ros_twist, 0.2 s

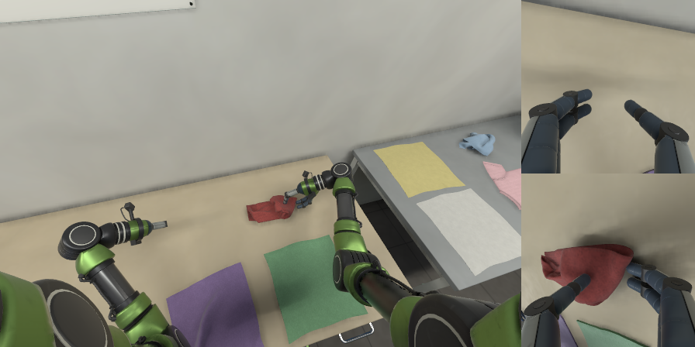R 572 -135 813, -5 46 -89, 10 -88 -46, 50, tips 0 -33 145, 12 34 146, -12 34 146. L 419 371 900, 46 0 -89, 23 -97 12, 45, tips 0 32 146, 12 -31 147, -12 -31 146. Base. Head 0 52. Camera 109 0 1598, 62 0 -78, 0 -100 0

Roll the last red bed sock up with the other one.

right_twist: {linear: {x: -0.005, y: 0.018, z: -0.011}, angular: {x: -0.26, y: -0.03, z: 0.00}}
right_gripper: {position: 0.039}
right_thumb: {thumb_x: 0.000, thumb_y: 0.005, thumb_z: 0.001}
right_index: {index_x: 0.000, index_y: -0.005, index_z: 0.002}
right_middle: {middle_x: 0.000, middle_y: 0.000, middle_z: 0.002}
left_twist: {linear: {x: 0.000, y: 0.000, z: 0.000}, angular: {x: 0.00, y: 0.00, z: 0.00}}
left_gripper: {position: 0.045}
left_thumb: {thumb_x: 0.000, thumb_y: 0.000, thumb_z: 0.000}
left_index: {index_x: 0.000, index_y: 0.000, index_z: 0.000}
left_middle: {middle_x: 0.000, middle_y: 0.000, middle_z: 0.000}
cmd_vel: {linear: {x: 0.000, y: 0.000}, angular: {z: 0.00}}
head: {pan: 0.00, tilt: 0.00}
